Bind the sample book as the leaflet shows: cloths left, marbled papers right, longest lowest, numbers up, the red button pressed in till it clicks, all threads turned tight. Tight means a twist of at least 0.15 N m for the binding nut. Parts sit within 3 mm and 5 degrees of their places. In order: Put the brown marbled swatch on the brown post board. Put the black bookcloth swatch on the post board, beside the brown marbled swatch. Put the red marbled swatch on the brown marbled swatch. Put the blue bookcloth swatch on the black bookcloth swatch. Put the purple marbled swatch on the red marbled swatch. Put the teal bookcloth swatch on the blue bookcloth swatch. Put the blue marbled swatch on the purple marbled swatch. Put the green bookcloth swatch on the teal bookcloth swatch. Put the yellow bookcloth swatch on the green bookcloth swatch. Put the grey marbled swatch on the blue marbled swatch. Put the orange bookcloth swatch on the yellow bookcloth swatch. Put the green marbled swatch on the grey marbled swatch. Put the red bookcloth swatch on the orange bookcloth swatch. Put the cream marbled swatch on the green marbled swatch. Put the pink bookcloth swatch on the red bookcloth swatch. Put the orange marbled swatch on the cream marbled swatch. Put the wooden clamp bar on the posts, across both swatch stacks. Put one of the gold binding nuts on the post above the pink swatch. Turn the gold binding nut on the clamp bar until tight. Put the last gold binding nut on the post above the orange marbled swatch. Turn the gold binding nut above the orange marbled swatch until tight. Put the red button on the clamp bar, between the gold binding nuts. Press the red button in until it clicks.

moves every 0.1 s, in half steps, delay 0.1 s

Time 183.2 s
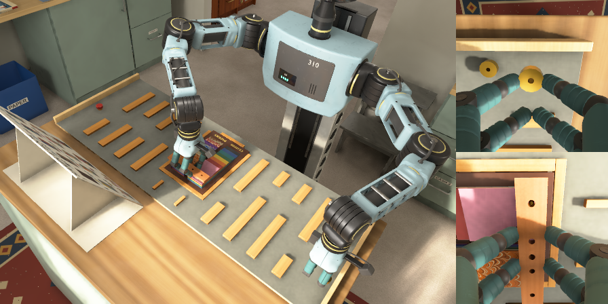C546 R488701428500600500438500421021t518481630i519518630m481518630r481481630e475636503 L571697346500600500437500422018t519516631i519482631m481492628r481508628e629646396

hold
R499500503 L487496516500486500500
R499502503 L468496531500470500500
R499506503 L442494554500446500500
R499508503 L421492573500428500500
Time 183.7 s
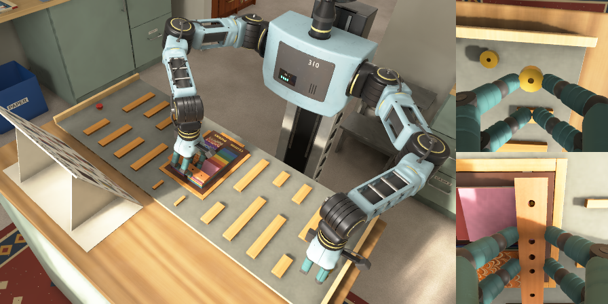C546 R489702428500600500438500421021t518481630i519518630m481518630r481481630e475636504 L568697348500600500445500416018t519516631i519482631m481492628r481508628e629646396

R499510503 L409492584500418500500
R499510503t500506498i500489496m500489496r500510497 L403492590501414502500
Rt500502500i500496499m500496499r500504499 L403492590501412502500
R499500503t500499500i500501500m500501500r500499500 L402492591501412502500
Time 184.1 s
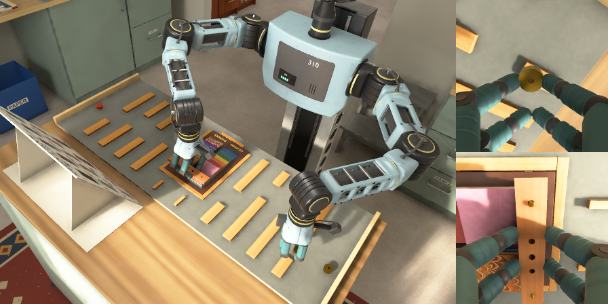C546 R488703428500600500438500421021t518481630i519518630m481518630r481481630e475637503 L553696362500600499489499401018t519516631i519482631m481492628r481508628e623646396

Rt500497500i500503500m500503500r500497500 L402490591500412500500
R499494503i500503500m500503500 L403490590500412500500
R501494504 L408492586500412500500
R502490503t500499500i500502500m500502500r500498500 L417492581501410502500
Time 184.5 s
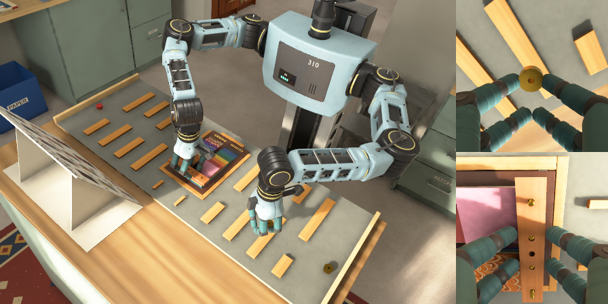C546 R488703428500600500438500421027t518478630i519522631m481522631r481478630e475637503 L537694377501600499539499408018t519516631i519482631m481492628r481508628e612646397

R502474503t500498500i500502500m500502500 L426494573501412502500
R497456507500502500500r500498500 L434494563501412502500
R478444524500506500500e490474525 L446496552501412502500
R455444548500514500500e478476550 L456496543499416503500
